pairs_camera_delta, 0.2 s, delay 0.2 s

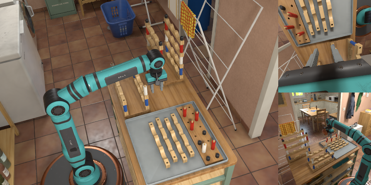R 101 -17 1686, 8 69 72, -96 26 -14, 42. Base. Camera 2300, -8 -70 -71

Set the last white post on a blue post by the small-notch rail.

position x=+76 y=+77 z=-41 rotation rx=-0.3 ry=+0.2 rz=-0.1 | base forward=+0 left=+0 turn_left=+0.0
